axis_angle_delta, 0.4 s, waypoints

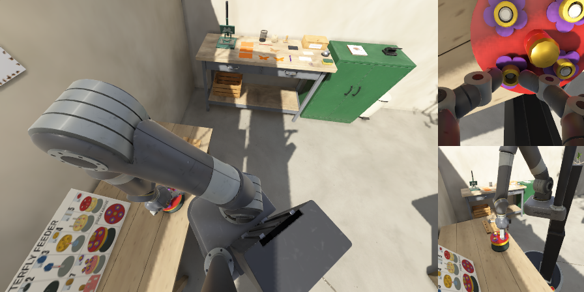R 279 277 131, 1 -2 -100, 36 -93 2, 15, tips 0 -21 175, 30 95 177, 0 18 176, -30 95 176. Base. Camera -1 121 943, 46 -28 -85, -52 -85 0

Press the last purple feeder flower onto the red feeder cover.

position: 0.0 0.0 -1.8; rotation: 0.75 -0.51 0.43 0.2; gripper: 0.1; thumb: 0.0 2.0 -0.8; index: 0.0 0.0 0.0; middle: 0.0 -2.9 -1.4; ring: 0.0 0.0 0.0
base: 0.0 0.0 0.0
